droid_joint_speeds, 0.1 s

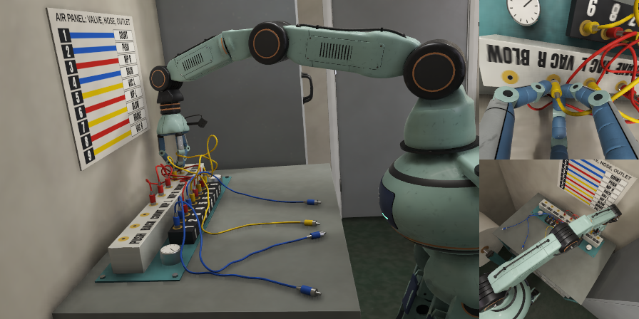R joints 17 67 38 9 76 -90, 663 -175 942, -2 14 -99, 34 93 13, 6, tips 0 -19 146, 7 5 146, -4 3 145. Torso joints 322. Base. Camera 253 1000 1271, 18 -95 -26, -98 -16 -11

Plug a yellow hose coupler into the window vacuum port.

[0.00, 0.03, -0.03, 0.00, 0.00, 0.00, 1.00, 0.000, 0.000, 0.000, 0.000, 0.000, 0.000, 0.000, 0.000, 0.000, 0.000, 0.000, 0.000, 0.00]
